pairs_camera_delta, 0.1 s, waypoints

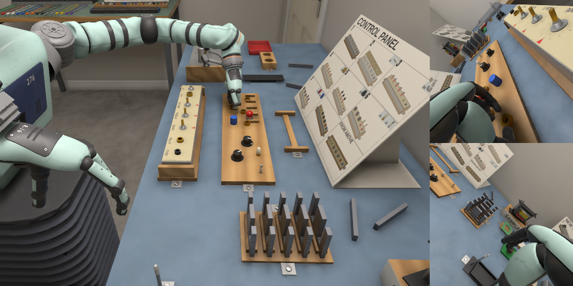R -159 69 353, 1 81 59, 100 0 -2, 81, tips 13 -10 103, 18 89 104, 3 90 105. L 55 -112 920, 1 81 59, -23 -57 79, 16, tips 14 -19 90, 14 -59 91, 5 -37 62. Base. Camera 457, -1 -81 -59

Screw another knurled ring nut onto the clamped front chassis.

R: position x=+0 y=+0 z=+0 rotation rx=+0.0 ry=+0.1 rz=-0.2 | L: position x=+1 y=+7 z=+6 rotation rx=+0.0 ry=-0.2 rz=+0.0 grip=-7 thumb thumb_x=+1 thumb_y=-4 thumb_z=+0 index index_x=+1 index_y=+7 index_z=+0 middle middle_x=+0 middle_y=+0 middle_z=+0 | base forward=+0 left=+0 turn_left=+0.0
